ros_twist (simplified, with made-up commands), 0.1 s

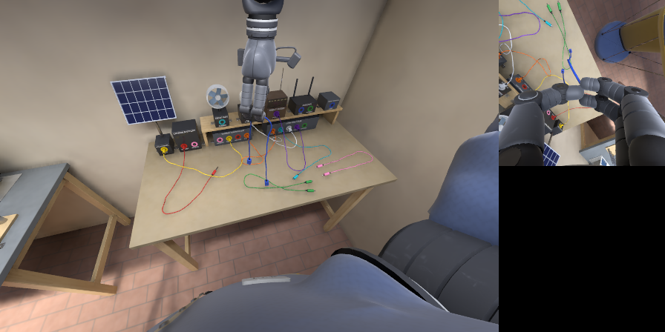R 519 -150 1296, -4 3 -100, -85 52 5, 0, tips 0 -8 157, 15 6 159, -15 6 160. Base. Head -15 49. Camera 129 -25 1557, 63 -17 -76, -26 -97 0

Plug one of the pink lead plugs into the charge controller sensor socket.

twist: {linear: {x: 0.005, y: -0.005, z: -0.003}, angular: {x: 0.00, y: 0.00, z: 0.00}}
gripper: {position: 0.000}
thumb: {thumb_x: 0.000, thumb_y: 0.000, thumb_z: 0.000}
index: {index_x: 0.000, index_y: 0.000, index_z: 0.000}
middle: {middle_x: 0.000, middle_y: 0.000, middle_z: 0.000}
cmd_vel: {linear: {x: 0.000, y: 0.000}, angular: {z: 0.00}}
head: {pan: 0.00, tilt: 0.00}
